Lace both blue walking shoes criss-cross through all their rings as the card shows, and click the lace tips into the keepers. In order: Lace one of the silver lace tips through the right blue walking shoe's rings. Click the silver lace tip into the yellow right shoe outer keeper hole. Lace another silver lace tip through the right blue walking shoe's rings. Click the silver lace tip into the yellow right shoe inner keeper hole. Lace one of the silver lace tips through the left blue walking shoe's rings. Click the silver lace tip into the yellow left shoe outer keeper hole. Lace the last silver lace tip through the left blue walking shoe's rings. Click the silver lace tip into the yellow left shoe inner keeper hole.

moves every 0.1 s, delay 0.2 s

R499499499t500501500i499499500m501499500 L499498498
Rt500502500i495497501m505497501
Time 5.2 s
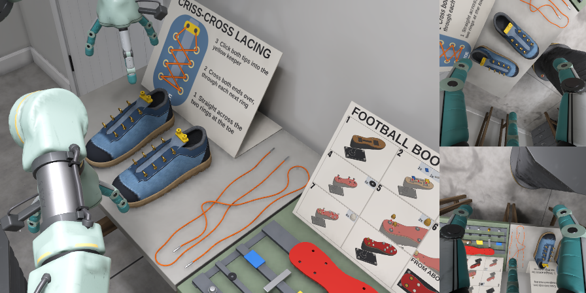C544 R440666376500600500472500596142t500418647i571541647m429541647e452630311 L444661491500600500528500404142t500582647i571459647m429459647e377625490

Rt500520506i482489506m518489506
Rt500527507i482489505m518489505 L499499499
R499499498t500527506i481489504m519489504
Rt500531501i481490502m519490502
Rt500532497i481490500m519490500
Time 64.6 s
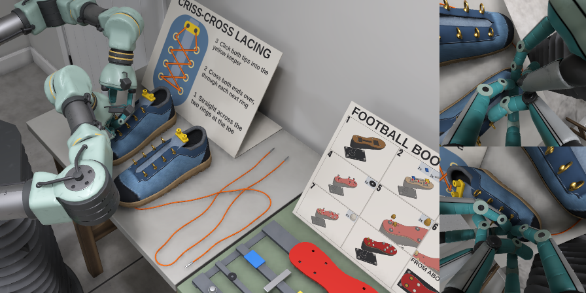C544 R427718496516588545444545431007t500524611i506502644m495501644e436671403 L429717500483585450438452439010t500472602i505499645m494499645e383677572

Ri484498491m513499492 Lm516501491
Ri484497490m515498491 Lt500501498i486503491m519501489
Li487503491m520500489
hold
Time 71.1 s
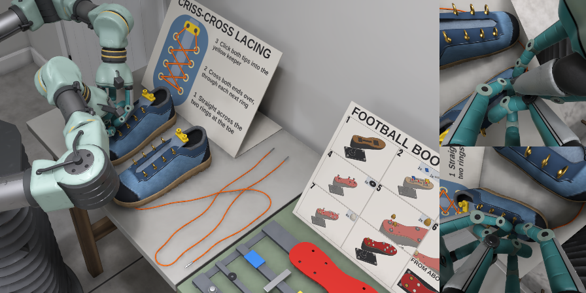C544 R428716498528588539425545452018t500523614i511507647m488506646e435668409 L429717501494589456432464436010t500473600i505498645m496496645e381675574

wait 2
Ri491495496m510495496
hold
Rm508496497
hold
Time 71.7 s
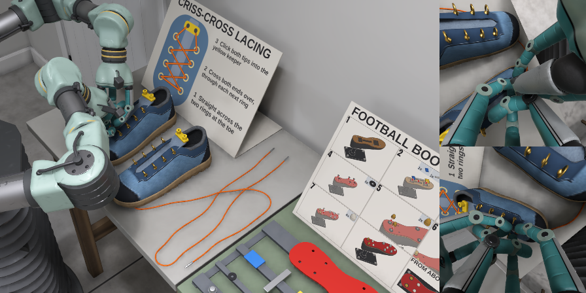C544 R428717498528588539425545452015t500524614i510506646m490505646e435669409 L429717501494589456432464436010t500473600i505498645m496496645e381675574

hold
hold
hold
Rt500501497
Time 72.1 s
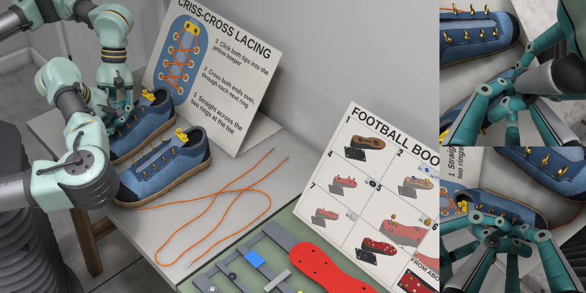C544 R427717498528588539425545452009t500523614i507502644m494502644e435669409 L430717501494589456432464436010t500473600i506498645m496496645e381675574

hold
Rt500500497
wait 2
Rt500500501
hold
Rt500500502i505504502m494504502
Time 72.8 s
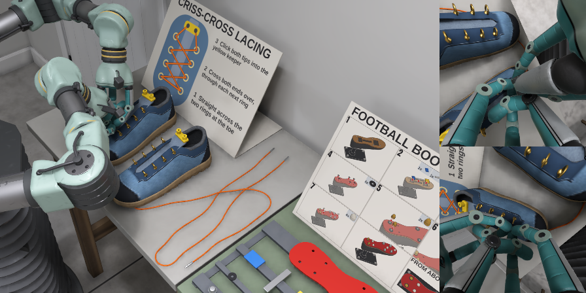C544 R427717498528588539425545452009t500524611i507502644m494502644e435669409 L429717501494589456432464436010t500473600i506498645m496496645e381675574

Rt500500502
Rt500500501m495504502
Rt500500498
hold
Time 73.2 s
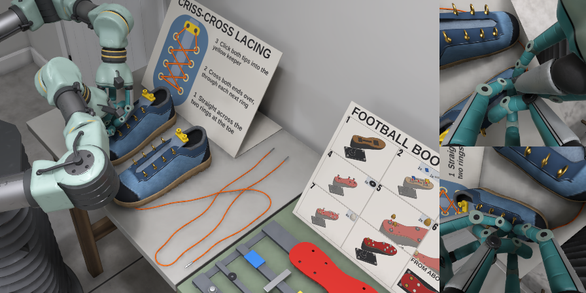C544 R428717498528588539425545452016t500524613i510505646m489505646e435669409 L429717501494589456432464436010t500472600i506498645m496496645e381675574

Rt500500498
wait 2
Rt500500501
hold
Rt500500502
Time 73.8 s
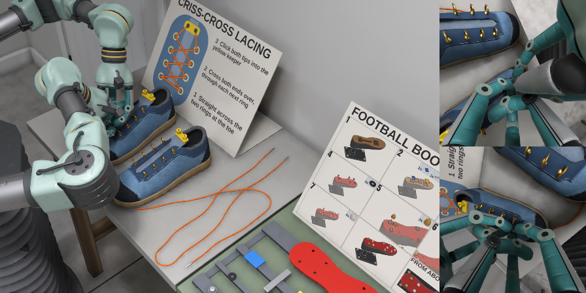C544 R428717498528588539425545452018t500524611i511506646m488507647e435669409 L429717501494589456432464436010t500473600i506498645m496496645e381675574

Rt500500502
Rt500500502
Rt500500502
hold
hold
R500500500
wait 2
R499499499
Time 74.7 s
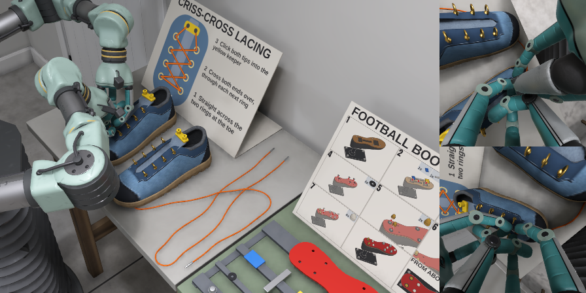C544 R428717498528588539425545452018t500524615i511506646m488507647e435669409 L429717501494589456432464436010t500473600i506498645m496496645e381675574

hold
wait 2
Ri491495496m509495496
hold
hold
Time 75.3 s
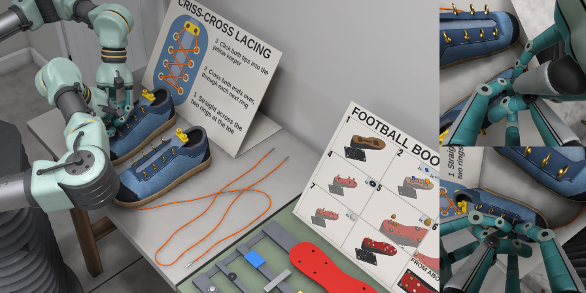C544 R428717498528588539425545452018t500524615i511506646m488507647e435669410 L429717501494589456432464436010t500472600i506498645m496496645e381675574

Ri493497497m507496497
Ri491497496m510495495
Ri488496495m513495494
Rt500500497i486496493m514495493
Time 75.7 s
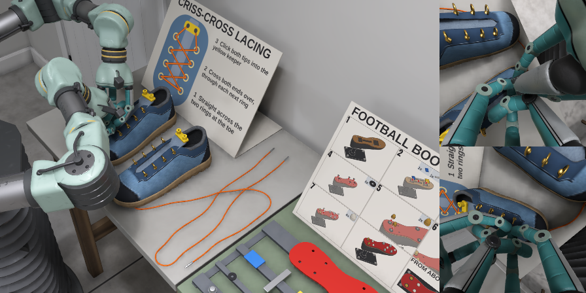C544 R428717498528588539425545452008t500524615i506502644m494502644e435669410 L430717501494589456432464436010t500473600i506498645m496496645e381675574

Ri484496491m516496491
Rt500500497i483497489m517497489
hold
hold
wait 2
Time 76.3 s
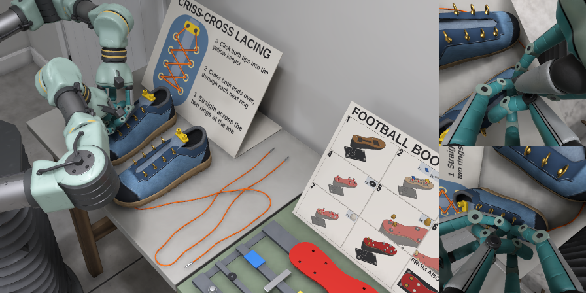C544 R428717498528588539425545452007t500524611i505501645m495501645e435669409 L430717501494589456432464436011t500472600i506497645m496496645e381675574

hold
Lt500499502i509495501m491495501
Lt500500499i508495500m492495500
Li508496500m492496500
Lt500500499i506497502m494497502
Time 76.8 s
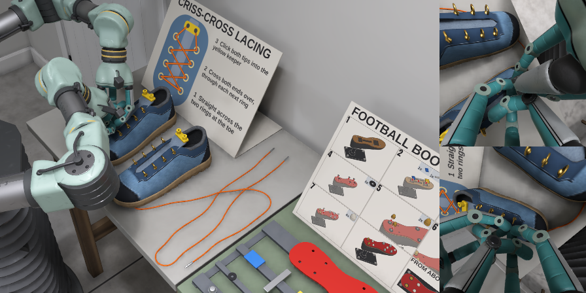C544 R428717498528588539425545452007t500524611i505501645m495501645e435669409 L429717501494589456432464436014t500472601i508496644m494494644e381675574

Li501499502m498500502
Lt500500501i499500502m500502502
Lt500500501i497501500
Lt500500502i498501500
hold
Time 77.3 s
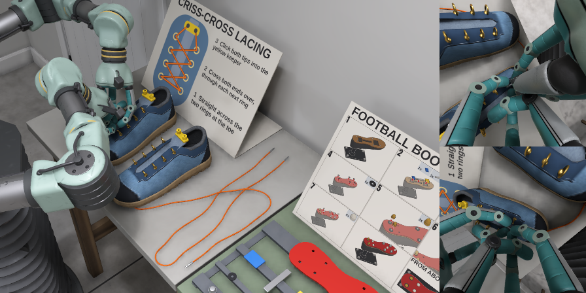C544 R428717498528588539425545452007t500524611i505501645m495501645e435669409 L429717501494589456432464436024t500472600i514492647m487491646e381675574

hold
Lt500500501
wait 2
Lt500500499
R499499499500498500500 L500497499t500500498
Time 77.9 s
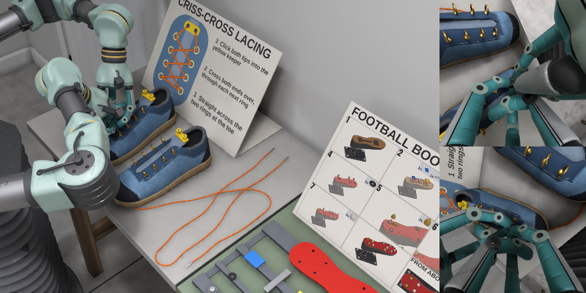C544 R428717498528588539425545452007t500524611i505501645m495501645e435669410 L429717501494589456432464436021t500472602i512493647m488493647e381675574

R498501497501496501500 L501495501
R497503495502491502500 L505493503501500501500
R495505493503487504500 L511494506504500503500t500500501
R496506492503485504500 L514496507506500504500t500500502
R499508492503486504500 L514499506507500504500
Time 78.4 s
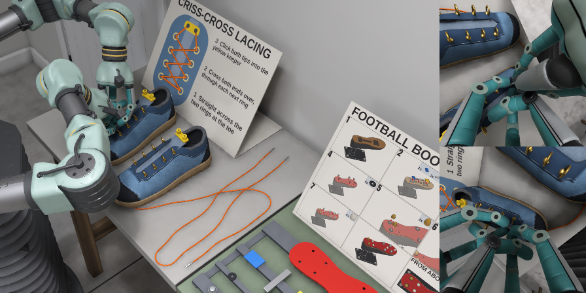C544 R427718498525588541427545449007t500524611i505501645m495501645e436670408 L430716502494589456432464436021t500472601i512493647m488493647e382674574

R502508493502490503500 L510500504505500503500
R503507495 L505500502
R502504497 Lt500500498
hold
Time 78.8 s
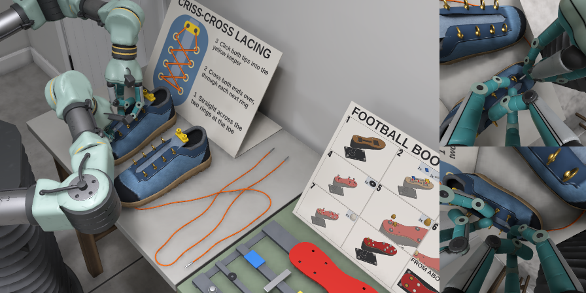C544 R427720495515587547434544439007t500524611i505501645m495501645e436676401 L435715504490592461433465434021t500472603i512493647m488493647e385670569

hold
R500499499
Lt500500501
hold
L499499499501500500500t500500502
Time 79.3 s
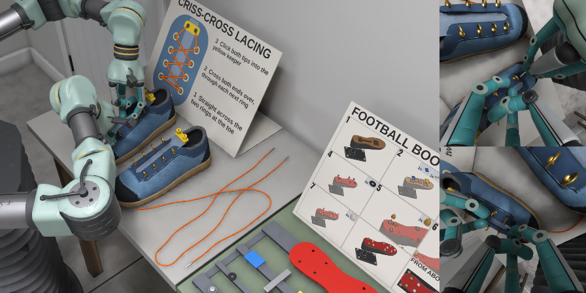C544 R427722495513587547434543438007t500524611i505501645m495501645e437678400 L435716504489592462434465434021t500472601i512493647m488493647e386670569

R499501499503500498500 L500500499503500502500
R499503499507500497500 L500501499506500505500
R499505498512501495500 L501501498509499509500
R499507497515502494500 L502501497512499511500t500500498
R499507497516502493500 L502502497513498512500
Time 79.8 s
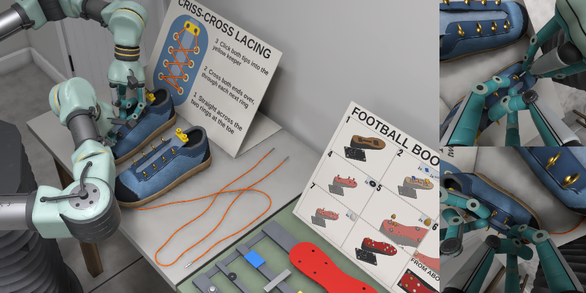C544 R427722495515586549435546439007t500524611i505501645m495501645e437679399 L435716505487593465434466433021t500472603i512493647m488493647e387669567

R499507498514501494500 L502501497512498511500
R499505500509501496500 L501501499508499508500
R500504501 Lt500500501
hold
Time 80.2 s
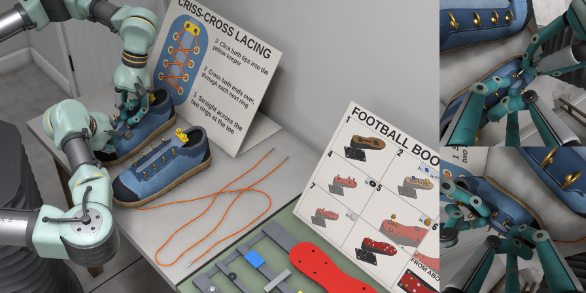C544 R428724495521576561437558448007t500524611i505501645m495501645e436688392 L436717504477594476439467428021t500472601i512493647m488493647e392664558

L499499500501500500500t500500501
hold
R499499500
hold
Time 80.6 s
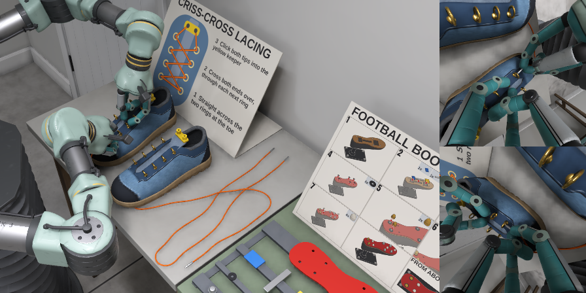C544 R428726495523572565438563452007t500524611i505501645m495501645e436691391 L436717504472594480441467426021t500472602i512493647m488493647e394663555

Lt500500499
Lt500500498
Lt500500499
R498498501
Lt500500501
Lt500500501
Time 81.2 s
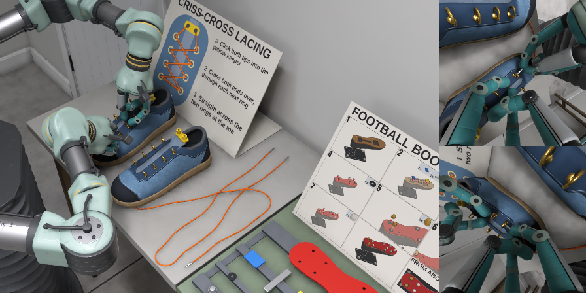C544 R428726495523572565438563452007t500524611i505501645m495501645e436691391 L436717504472594481441468426021t500472600i512493647m488493647e394663555

R499499500 Lt500500502
Lt500500501
hold
Lt500500498
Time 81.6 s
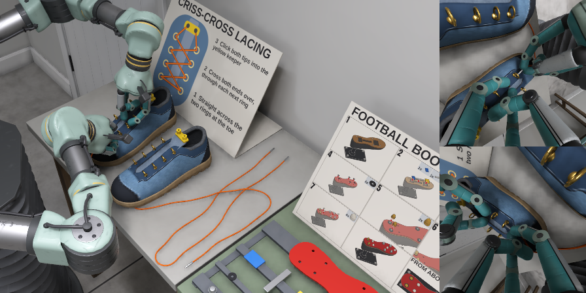C544 R428726495523572565438563452007t500524611i505501645m495501645e436691391 L436717504472594481441468426021t500472602i512493647m488493647e394663555

R499499499501499502500
R500499499501497505500
R500499499501496506500
R500499500501496506500 Lt500500501
